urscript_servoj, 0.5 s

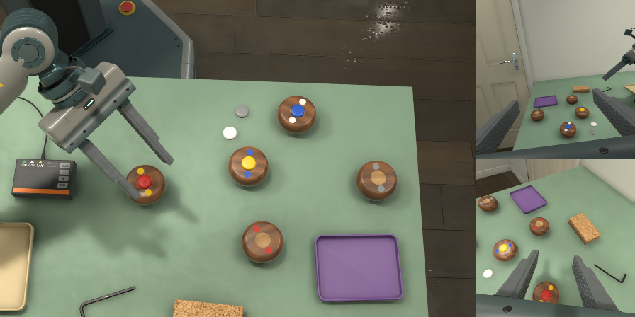R joints 52 44 -51 140 38 -100 -114, 578 -195 170, 67 10 -73, 10 -99 -4, 60. L joints 4 30 30 140 -93 73 -15, 494 271 280, 68 -72 -15, -72 -69 4, 128. Torso joints 684. Camera 907 -350 1130, -25 26 -93, 69 73 2
servoj([0.9093, 0.7699, -0.8870, 2.4441, 0.6584, -1.7531, -1.9967]) # right
rq_move(135) # right
servoj([0.0737, 0.5283, 0.5248, 2.4371, -1.6158, 1.2815, -0.2644]) # left
rq_move(0) # left
set_torso([0.684])

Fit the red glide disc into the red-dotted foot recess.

servoj([0.8726, 0.7056, -1.0360, 2.3441, 0.7088, -1.8397, -1.8687]) # right
servoj([0.0714, 0.5264, 0.5254, 2.4367, -1.6154, 1.2810, -0.2679]) # left
set_torso([0.685])
